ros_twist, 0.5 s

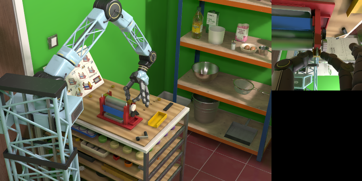R 480 -293 174, -70 17 -69, -27 -96 4, 18, tips 0 -22 175, 30 95 176, 0 19 177, -30 103 173. Base. Camera -1330 -820 1347, 83 23 -51, 27 -96 0

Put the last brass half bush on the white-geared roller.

twist: {linear: {x: -0.001, y: 0.001, z: -0.004}, angular: {x: 0.00, y: -0.01, z: 0.00}}
gripper: {position: 0.003}
thumb: {thumb_x: 0.000, thumb_y: 0.000, thumb_z: 0.000}
index: {index_x: 0.000, index_y: 0.000, index_z: 0.000}
middle: {middle_x: 0.000, middle_y: 0.000, middle_z: 0.000}
ring: {ring_x: 0.000, ring_y: 0.000, ring_z: 0.000}
cmd_vel: {linear: {x: 0.000, y: 0.000}, angular: {z: 0.000}}
